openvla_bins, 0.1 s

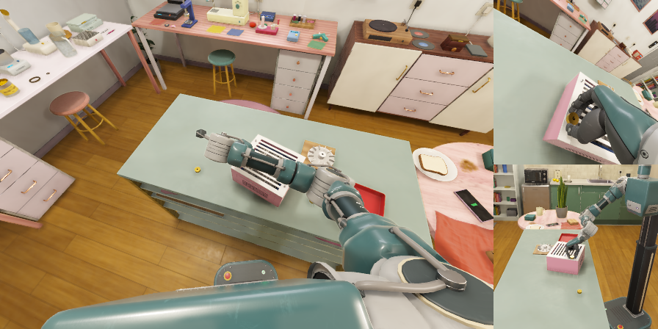R -28 -22 716, -2 52 85, 61 -67 42, 19, tips 16 26 124, 24 60 126, 6 61 125, -10 41 65, -21 39 59. Base. Head -5 58. Camera 728, 0 -53 -85

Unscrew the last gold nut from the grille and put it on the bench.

128 128 128 128 119 113 9 128 129 128 128 128 128 128 127 128 128 128 127 128 128 127 128 128 128 128 128
